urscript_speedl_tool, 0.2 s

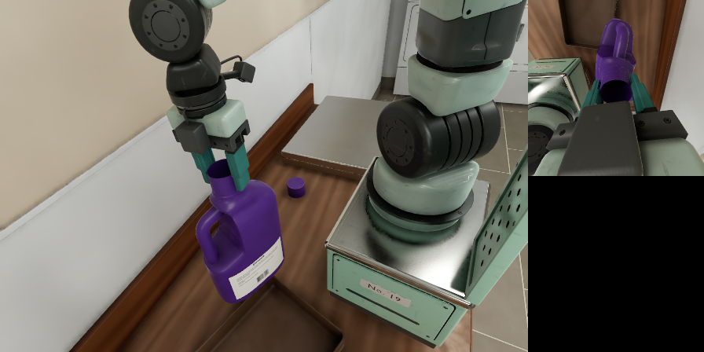R -101 272 330, 0 100 1, -90 0 43, 49. Camera 629, -10 64 76, 99 15 0

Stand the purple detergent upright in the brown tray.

speedl(in_tool([0.211, -0.108, 0.003, 0.01, 0.04, -0.14]), a=5)
rq_move(148)
